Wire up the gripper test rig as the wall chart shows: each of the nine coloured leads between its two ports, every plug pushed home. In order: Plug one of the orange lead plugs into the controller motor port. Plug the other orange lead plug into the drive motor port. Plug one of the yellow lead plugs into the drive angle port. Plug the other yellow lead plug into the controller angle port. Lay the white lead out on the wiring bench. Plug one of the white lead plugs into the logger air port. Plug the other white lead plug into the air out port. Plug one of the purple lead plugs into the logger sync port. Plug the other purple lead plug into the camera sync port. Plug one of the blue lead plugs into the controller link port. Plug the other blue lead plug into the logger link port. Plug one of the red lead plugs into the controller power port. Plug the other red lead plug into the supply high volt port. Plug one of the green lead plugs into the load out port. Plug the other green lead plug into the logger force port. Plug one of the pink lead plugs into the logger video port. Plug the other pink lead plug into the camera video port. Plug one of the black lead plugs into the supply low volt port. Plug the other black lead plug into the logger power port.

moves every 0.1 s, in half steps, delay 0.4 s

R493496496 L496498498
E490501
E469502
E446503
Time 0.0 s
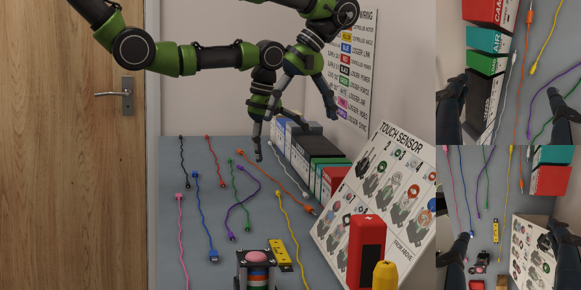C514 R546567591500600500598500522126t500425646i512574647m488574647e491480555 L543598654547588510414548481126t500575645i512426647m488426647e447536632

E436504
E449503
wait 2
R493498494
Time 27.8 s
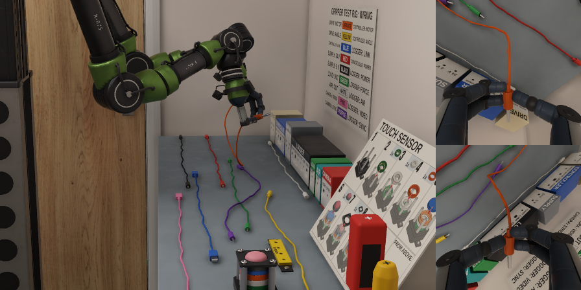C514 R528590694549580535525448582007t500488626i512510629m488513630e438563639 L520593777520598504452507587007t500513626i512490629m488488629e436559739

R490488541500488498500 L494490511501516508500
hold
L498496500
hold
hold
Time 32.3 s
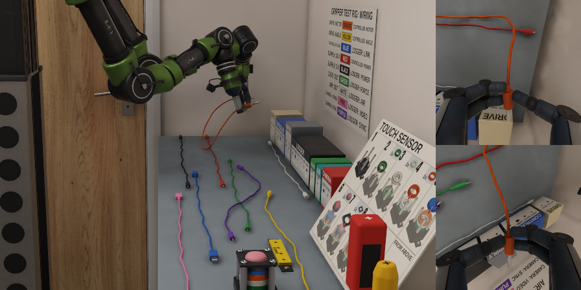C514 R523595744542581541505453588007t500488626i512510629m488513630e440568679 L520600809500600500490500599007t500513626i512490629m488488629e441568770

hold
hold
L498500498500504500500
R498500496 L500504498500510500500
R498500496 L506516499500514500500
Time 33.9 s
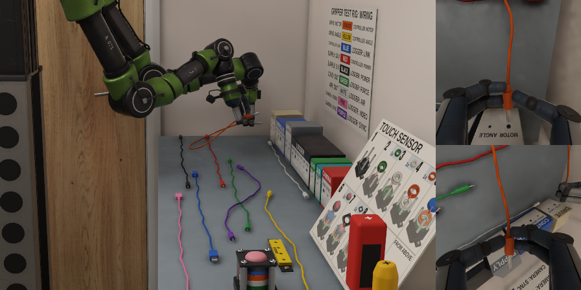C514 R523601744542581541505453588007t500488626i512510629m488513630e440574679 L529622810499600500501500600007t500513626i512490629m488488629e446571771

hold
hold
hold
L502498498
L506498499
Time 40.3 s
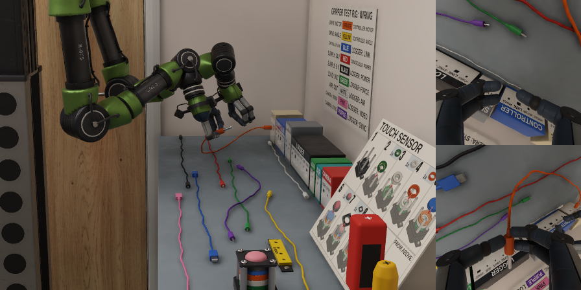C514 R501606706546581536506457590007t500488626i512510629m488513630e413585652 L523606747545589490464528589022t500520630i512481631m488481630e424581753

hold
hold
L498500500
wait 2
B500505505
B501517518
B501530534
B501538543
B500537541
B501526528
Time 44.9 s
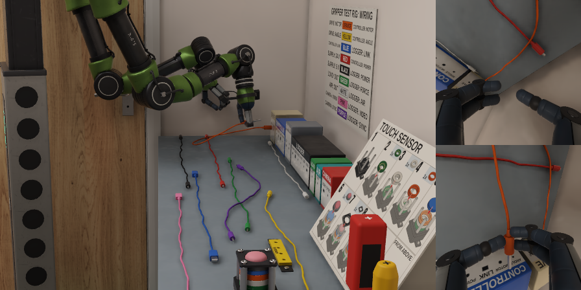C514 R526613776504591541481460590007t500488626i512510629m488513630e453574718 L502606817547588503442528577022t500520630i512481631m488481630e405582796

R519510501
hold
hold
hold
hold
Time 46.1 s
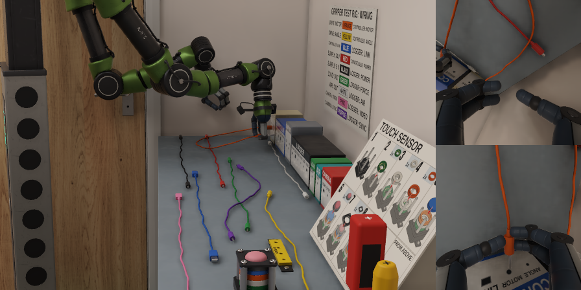C514 R536624777496593535484465592007t500488626i512510629m488513630e464567723 L502606817547588503442528577022t500520630i512481631m488481630e405582796

R513498501
R513498501500502500500
R513498501
R517496500
R522496500
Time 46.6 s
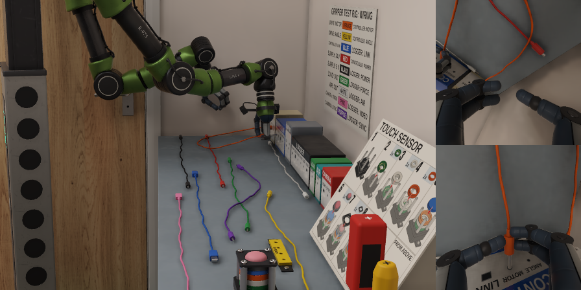C514 R539624776496593535484465592007t500488626i512510629m488513630e467564724 L502606817547588503442528577022t500520630i512481631m488481630e405582796

R520496499
R515498499
R515494499
R517494500
R517496500i500490495m500487493
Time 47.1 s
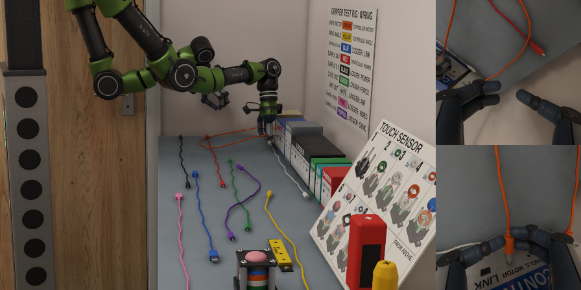C514 R541624777496593535484465592007t500488626i512510629m488513631e469563725 L502606817547588503442528577022t500520630i512481631m488481630e405582796

R517498500
R521496502
R523496500
R525496501
R525496501
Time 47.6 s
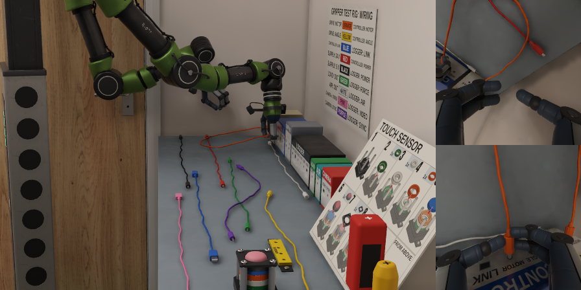C514 R544624777496594535485465592007t500488626i512510629m488513631e472560726 L502606817547588503442528577022t500520630i512481631m488481630e405581796

R519496501
hold
hold
hold
hold
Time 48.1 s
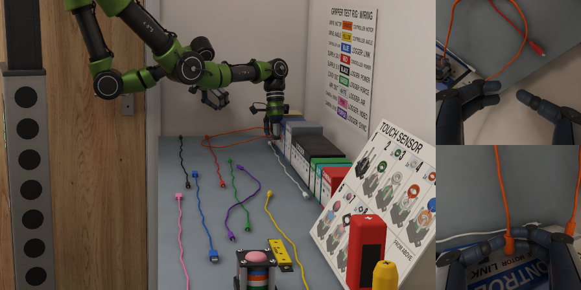C514 R547624777496594535485465592007t500488626i512510629m488513631e474557727 L502606817547588503442528577022t500520630i512481631m488481630e405581796

R504496500
R497498497
R494498498
R493498497
hold
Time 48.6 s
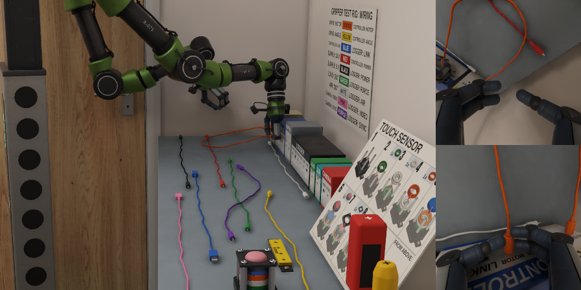C514 R547624777496594535485465592007t500488626i512510629m488513631e474557727 L502606817547588503442528577022t500520630i512481631m488481630e405581796

hold
hold
hold
R493494497t500510495i500491495m500489493 L499498497500498496500t500499500i500501500m500501500
R490486498t500503499i500498498m500495496 L501500496497494490500
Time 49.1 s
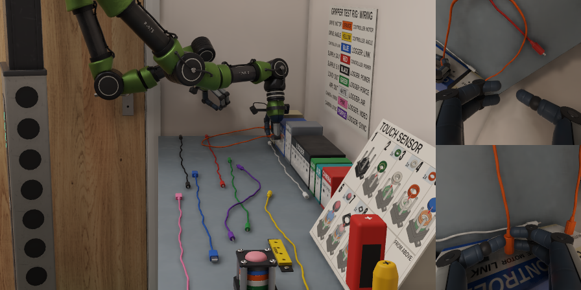C514 R547624777496593535485465592007t500488626i512510629m488513631e473559727 L502606817547588503442528577022t500520630i512481631m488481630e405582796

R478474496503500499500t500495503i500505501m500502499 L506502496493488480500
R464462495t500493503i500508501m500505499 L511506494488480474500
R449454483505504493500t500493503i500508502m500506500 L516510491484470470500
R444454468505510491500i500505501 L526512488477462472500
R449462438508524486500t500498500m500502500 L535514486470456478500
R460472408510536485500 L542516486465452485500
R481484377511550483500 L544514485462450492500
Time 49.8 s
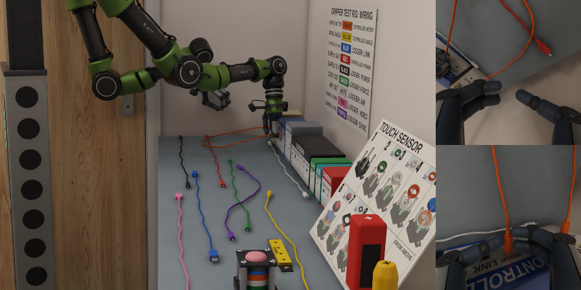C514 R545621777496593536485464592013t500484628i512514630m488514630e471561725 L504607816554584503441535573020t500519630i512482631m488482630e402582796

R498492358510560485500 L545514483461448496500
R510498350510566485500 L545514483460448500500
R515500349510566485500 L543514482460448500500
R515500354510566485500 L540514485463452501500
R516500356509566486500 L535512488467458502500
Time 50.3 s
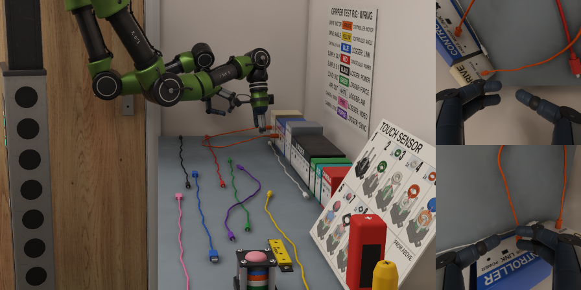C514 R536614764512591540497460592021t500480629i512518631m488519630e457574714 L511610814564577505430556544020t500519630i512482631m488482630e405582796

R516498358507566488500 L525508490476468502500
R516498358506566489500 L517504494483478500500
R516498363506566489500 L510502497490486498500
R515500365508564490500 L503500499494494500500
R517500365508564490500
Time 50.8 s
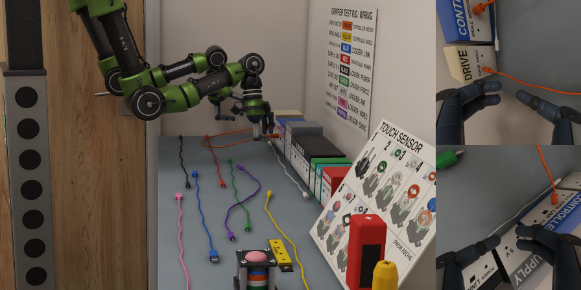C514 R540614732541585534535451580022t500480629i512518631m488519630e444581699 L520613810562578507422562499020t500519630i512482631m488482630e416577798

R516500369507564492500
R516500380507558494500
R513498394505552498500
R511498416503540499500
R505498442503528499500
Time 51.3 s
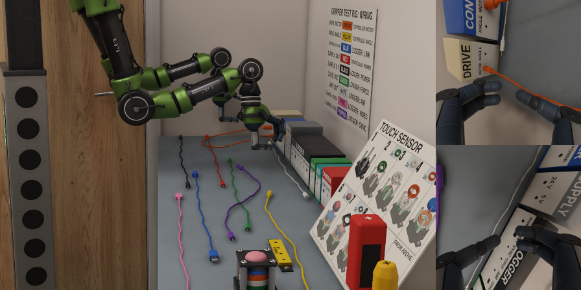C514 R544614707556581518560445558022t500480629i512518631m488519630e441582694 L522614810561579507422562489020t500519630i512482631m488482630e418577799

R502498467500516500500
R499498485500508500500
R500498496500504500500
R498498499
hold
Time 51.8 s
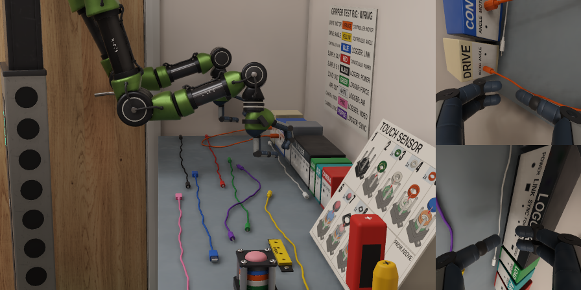C514 R547614686562579501574441532022t500480629i512518631m488519630e442582691 L522614810561579507422561489020t500519630i512482631m488482630e418577799

hold
R497494501 L498494499
R497480501e502482501 L498482499e502482501
R497462501e502464501 L498462499e502464501
R498444499e504448501 L497444501e504448501
R498434499e504442500 L497434501e504442501
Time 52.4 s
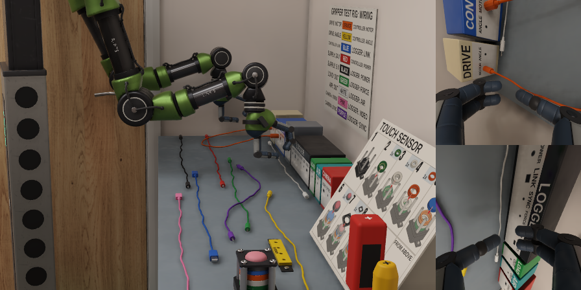C514 R547614684562579500575441530022t500480629i512518631m488519630e442582691 L522613810561579507422561489020t500519630i512482631m488482630e418577799

R498434499e504442500 L497434501e504440501
R497442501e502442501 L497442501e502442501
R497458501e500450500 L497460501e500450500
hold
hold
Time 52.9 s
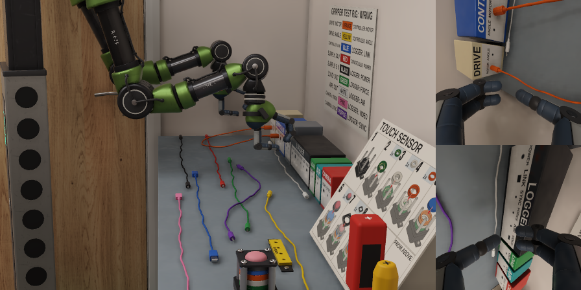C514 R547607684562579500575441530022t500480629i512518631m488519630e443576691 L522606810561579507422561489020t500519630i512482631m488482630e418570799

hold
hold
B500499500
B498492498
L498498499 B495480494
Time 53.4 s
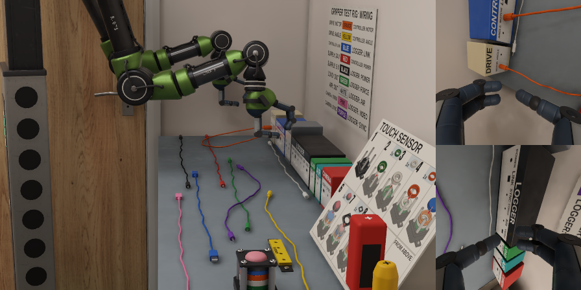C514 R547599684562579500575441530022t500480629i512518631m488519630e442567691 L522599810561579507422561489020t500519630i512482631m488482630e418562799

R498500495 B492467490
B490456486
B488448484
B487445483
B487447484
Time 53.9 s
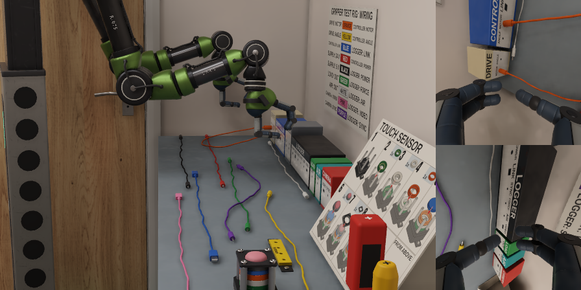C514 R547598676562579498576442529022t500480629i512518631m488519630e443567682 L524599802561579505422562490020t500519630i512482631m488482630e419562790

B489453486
B492463489
B495476492
B497489496
B498491497
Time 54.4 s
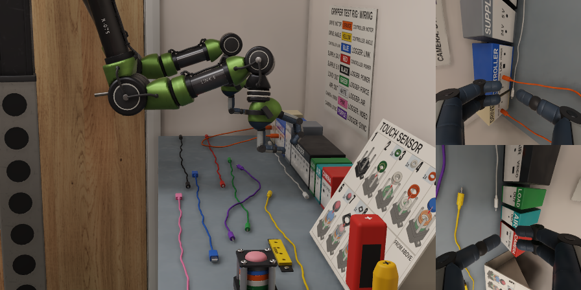C514 R547599639561579496577441524022t500480629i512518631m488519630e443567656 L531599765561579503421561495020t500519630i512482631m488482630e425562765

B498482494
B496468490
B494456487
B492448485
B492445483
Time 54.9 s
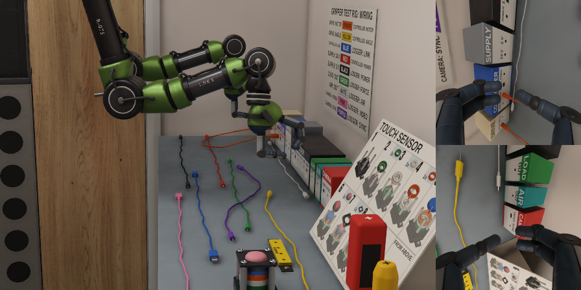C514 R546598625561579493578441523022t500480629i512518631m488519630e442567639 L533599752562579500421562496020t500519630i512482631m488482630e428562749

B492447484
B493453486
B495463489
B497476492
B498489496
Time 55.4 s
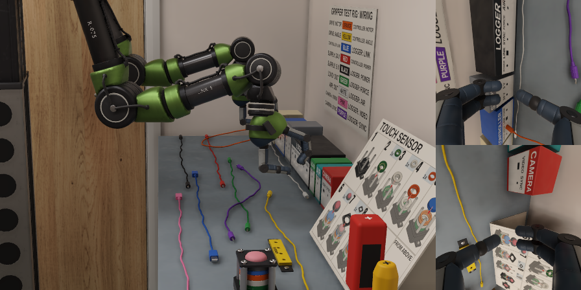C514 R545599590561579491579441518022t500480629i512518631m488519630e442567616 L539598718561579498421561501020t500519630i512482631m488482630e433562726

B499492497
B499483494
B499468490
B498456487
B497448485
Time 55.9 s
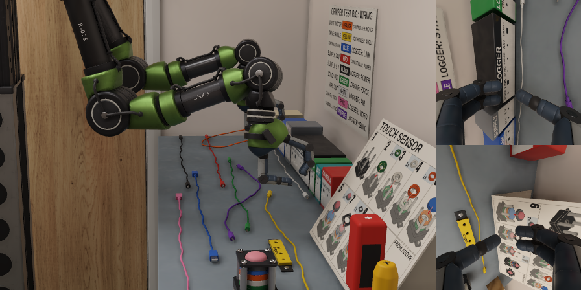C514 R544599572560579489579441516022t500480629i512518631m488519630e442567597 L541599699561579496421561503020t500519630i512482631m488482630e436562708

B497445483
B497447484
B497453486
B498462488
B499474491
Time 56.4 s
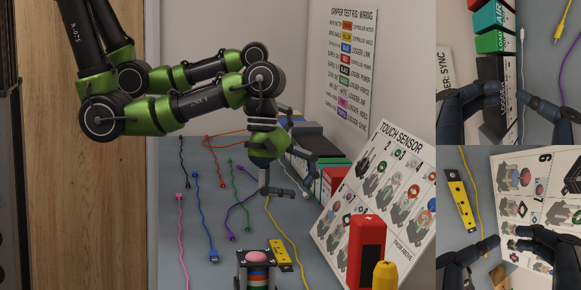C514 R542599540560579486580441512022t500480629i512518631m488519630e442567571 L546599668561579493421561507020t500519630i512482631m488482630e442562681

B499487496
hold
hold
hold
hold
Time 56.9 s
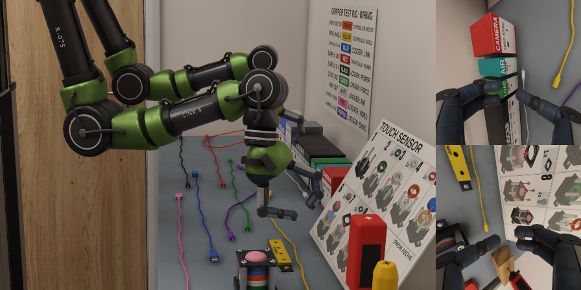C514 R540599517559579484581441509022t500480629i512518631m488519630e440567551 L549599645561579491422561510020t500519630i512482631m488482630e445562662

hold
hold
hold
hold
hold
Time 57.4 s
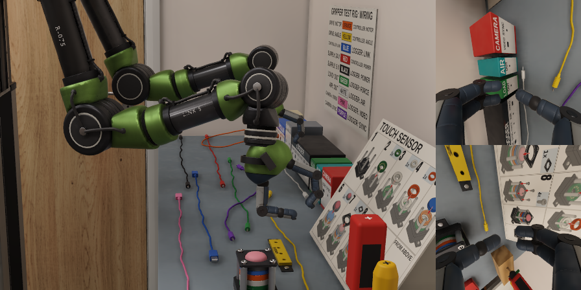C514 R540599519559579483580441509022t500480629i512518631m488519630e441567551 L549599646561579490422562510020t500519630i512482631m488482630e445562662

R498508504498500496500 L494504503498500496500
R498520502499500494500 L488510503499500490500
R496540502498500496500 L476520504497500486500
R496552502500500502500 L465530507497500486500
R498558502503500512500 L453544509499500494500
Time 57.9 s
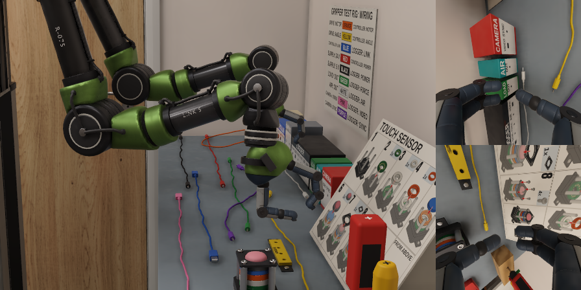C514 R540599518559579483580441509022t500480629i512518631m488519630e441567551 L549599645561579490422562510020t500519630i512482631m488482630e445562662

R500556502506500521500 L444552513502500504500
R502544500508500525500 L444554513504500517500
R502532500506500523500 L451550511506500525500
R500516500 L461540508503500526500
L471526505504500522500
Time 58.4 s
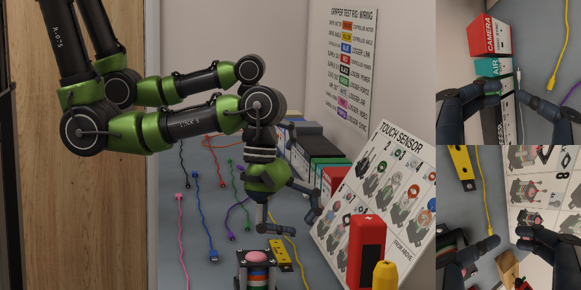C514 R540608518558580484581442509022t500480629i512518631m488519630e439568552 L543604646566575489426567509020t500519630i512482631m488482630e436565663

L481514504
hold
R498498502 L494502501
hold
hold
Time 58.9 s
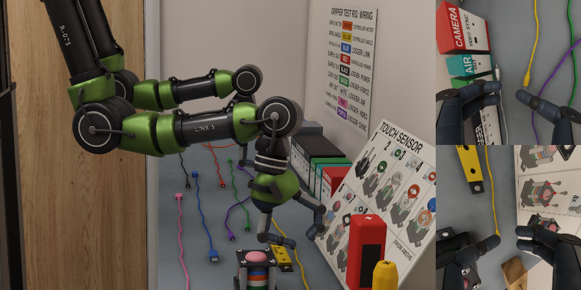C514 R540613518549586486587452507022t500480629i512518631m488519630e445566550 L535613648554584492417555511020t500519630i512482631m488482630e434566664

hold
L498514500500500504500t500503500i500496500m500497500
L500534500501502508500
L502558498504504520500t500503500i500497500
L504574498507506533500
L504574496508506543500
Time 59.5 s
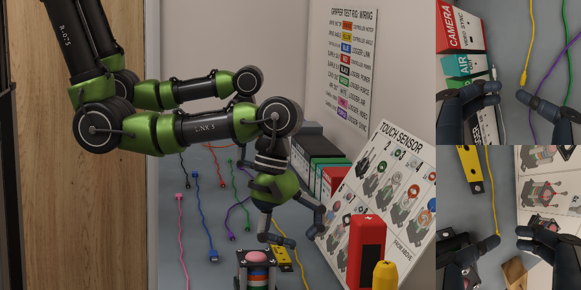C514 R540613518549586486587452507022t500480629i512518631m488519630e445566550 L534614648553585492416553511020t500519630i512482631m488482630e434566664

L504566498509504549500
L502550498509502553500
L502534500509502553500
L500518500507500547500
L498506502504500537500
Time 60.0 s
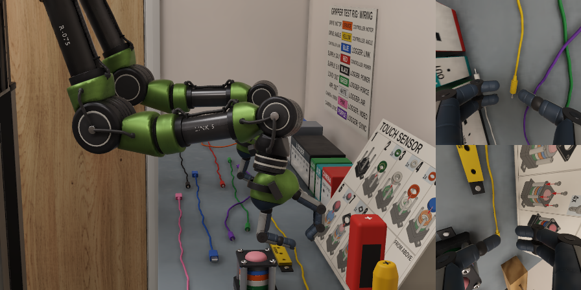C514 R540613518549586486587452507022t500480629i512518631m488519630e445566550 L535626648536593494408537515027t500523630i512479631m488479630e443563662

L496500502504500524500
hold
hold
hold
hold
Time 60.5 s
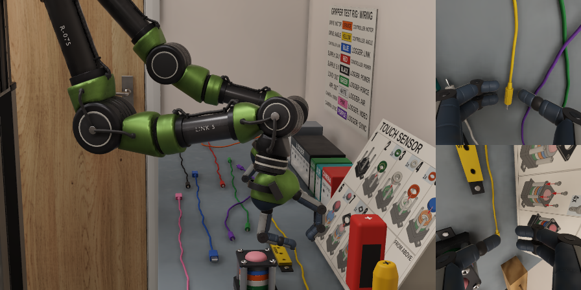C514 R540614518549586486587452507022t500480629i512518631m488519630e445566550 L535633647505600499402505517027t500523630i512479631m488479630e467547658

hold
L498512502t500496500i500504500m500504500
L500524504t500495500i500505500m500505500
L498524504500498500500t500495500i500505500m500505500
Lt500496501i500505500m500505500
Lt500497502i500505500m500505500
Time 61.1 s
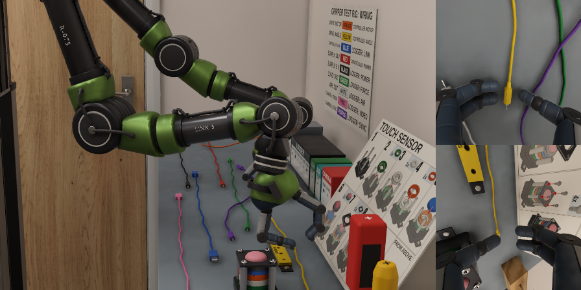C514 R540613518549586486587452507022t500480629i512518631m488519630e445566550 L535633647501600500402501517027t500523630i512479631m488479630e473542657

Li500505500m500505500
Lt500498502i500504500m500504500
Lt500500503i500504501m500501501
Lt500503503i500504501m500499501
Lt500501501i500501500m500501500
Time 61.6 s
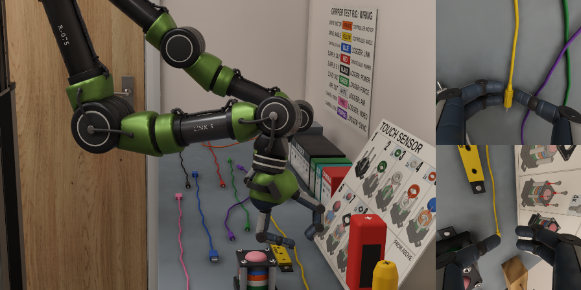C514 R540613518549586486587452507022t500480629i512518631m488519630e445566550 L535635648501600500401501517013t500515627i512486630m488486630e478537657

Lt500495498i500504498m500505498
Lt500490495i500507496m500509496
Lt500489495i500508496m500509496
R497498510502498500500 L492508501498500496500t500490495
R496498518 L492504501499500492500
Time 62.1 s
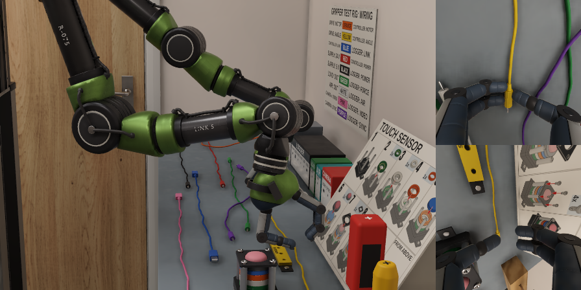C514 R540613518549586486587452507022t500480629i512518631m488519630e445566550 L536635648501600500401501516008t500514627i512490630m488488630e478537657

R495498528504498500500 L492498501497500486500
R497498534 L492492503496500480500
R495498534504500500500 L492482503495500471500
R495500532 L493470507495498465500i500509496m500510496
L493458513494498463500
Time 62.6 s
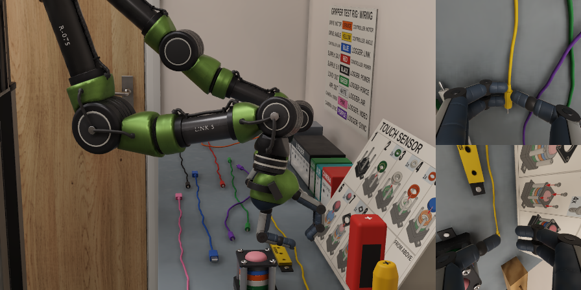C514 R540614519549586487587452508022t500480629i512518631m488519630e445566550 L536635648503600499401503516005t500511626i512491629m488489629e475540657

R497498512 L492454523496496463500
L490454539495490467500
L489458553495482471500
L490466563494476479500t500490494i500509495
L492474563495474485500
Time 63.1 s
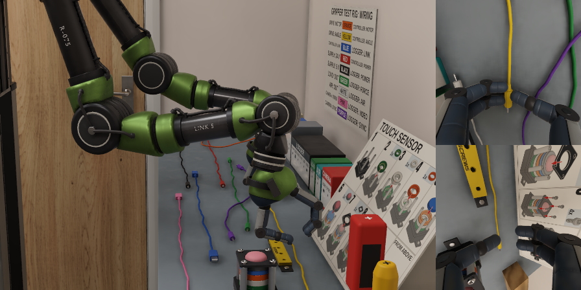C514 R540614525548587489588452507022t500480629i512518631m488519630e444566552 L536631648521598497404521516004t500511626i512491630m488490630e457556660

L493484554497476494500
L494490540496482496500
L496496524498488500500
hold
hold
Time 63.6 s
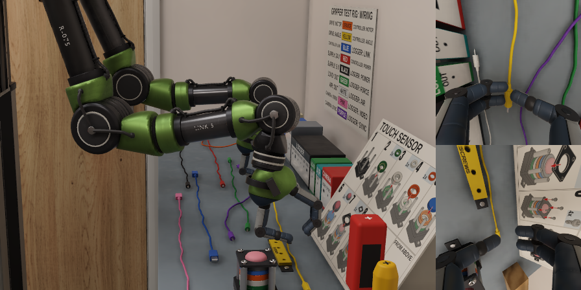C514 R540614525548587489588452507022t500480629i512518631m488519630e444566552 L535623659539592497408540502004t500511626i512491630m488490630e442563666

L498498502
hold
hold
hold
R498510496500498504500t500497500i500503500m500503500
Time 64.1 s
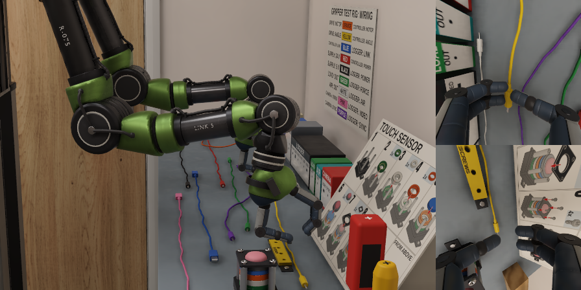C514 R540614525548587489588452507022t500480629i512518631m488519630e444566552 L534622663540592499408540495004t500511626i512491630m488490630e441564667

R501524492501498508500
R504546482502496518500
R508562477505496529500
R509570475508496543500
R508566479509496551500
R506554484511498555500
R505542492511498553500
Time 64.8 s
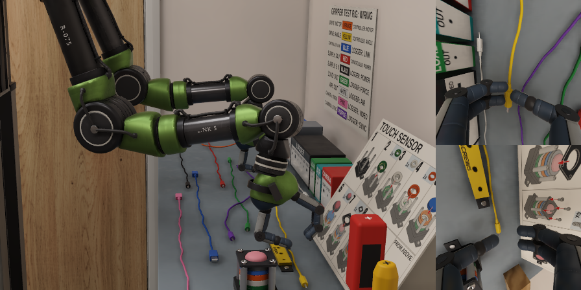C514 R540617524545589490589456508027t500477629i512521631m488521630e446565551 L534622663540592499408540495004t500511626i512491630m488490630e441564667

R502528498510500543500
R498516502507500531500
R494506501504500519500
hold
hold
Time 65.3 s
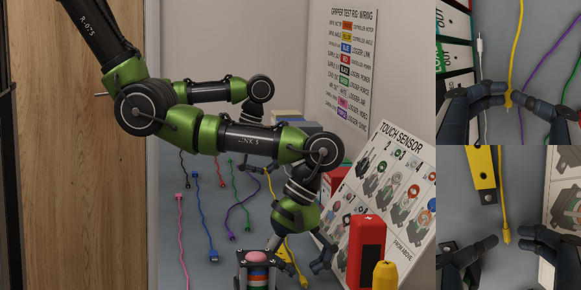C514 R542631520511599498599489508027t500477629i512521631m488522630e474550543 L534622663540592499408540495004t500511626i512491630m488490630e441564667

R496498502
hold
hold
hold
hold
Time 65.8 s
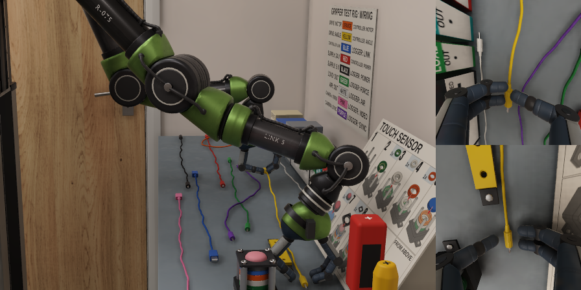C514 R541633520500600500600500508027t500477629i512521631m488522630e481544542 L534622663540592499408540495004t500511626i512491630m488490630e441564667

hold
R496496502
hold
R496496502
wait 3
R496510504t500505500i500495500m500495500
R496524504
R498524504t500505500i500495500m500495500
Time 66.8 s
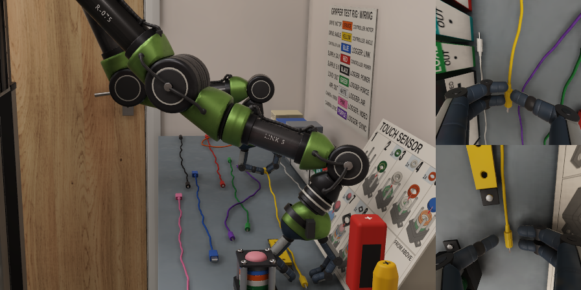C514 R541633520500600500600500508027t500477629i512521631m488522630e481544542 L534622663540592499408540495004t500511626i512491630m488490630e441564667

Rt500504501i500495500m500495500
Ri500495500m500495500
Rt500503502
R494512501t500503502i500496501m500496501
Ri500496501m500496501
Rt500498502i500501501m500501501
